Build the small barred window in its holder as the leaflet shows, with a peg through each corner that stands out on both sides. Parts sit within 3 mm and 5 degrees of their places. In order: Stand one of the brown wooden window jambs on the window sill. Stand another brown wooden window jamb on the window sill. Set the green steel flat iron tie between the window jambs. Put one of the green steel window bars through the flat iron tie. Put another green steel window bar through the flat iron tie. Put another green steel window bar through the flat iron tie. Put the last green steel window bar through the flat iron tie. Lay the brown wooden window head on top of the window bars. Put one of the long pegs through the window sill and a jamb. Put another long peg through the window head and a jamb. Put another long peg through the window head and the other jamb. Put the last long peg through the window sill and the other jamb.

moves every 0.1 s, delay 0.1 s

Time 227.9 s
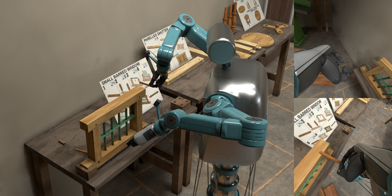C531 R509754689447583480553550568000t518536606i519555608m507544565e549692742 L491745573467563570573470562009t518470606i518436608m506456574e591701523

R505523493500497497500
R505536491500496497500
R504542493499497498500
R501541500499500500500e491518499
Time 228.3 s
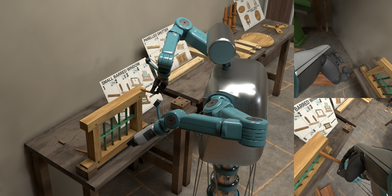C531 R511765686451584478552548571000t518536606i519555608m507544565e546696741 L491745573467563570573470562009t518470606i518436608m506456574e591701523

R498535507500503502500t501503499m500500501
R497526509500504503500t501504498
R498517507500503502500t500503499m500500499
R499508504m500500499
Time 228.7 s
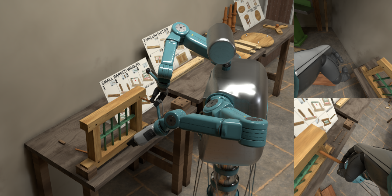C531 R510778688448583480553550568000t518536606i519555608m506544566e543703741 L491745573467563570573470562009t518470606i518436608m506456574e591701523

Rm500499500
Rm500500501
Ri500498499
hold
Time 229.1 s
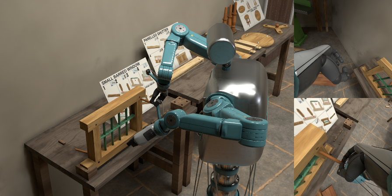C531 R510779689448583480553550568000t518536606i519555608m507544565e543704741 L491745573467563570573470562009t518470606i518436608m506456574e591701523

hold
hold
R499500502501502501500
R498500503501503501500
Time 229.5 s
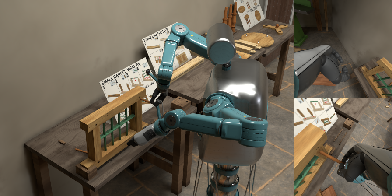C531 R510779689447583480553550568000t518536606i519556608m507544566e543704741 L491745573467563570573470562009t518470606i518436608m506456574e591701523

R498499503500503501500
R499499502500503500500
R499500501
hold
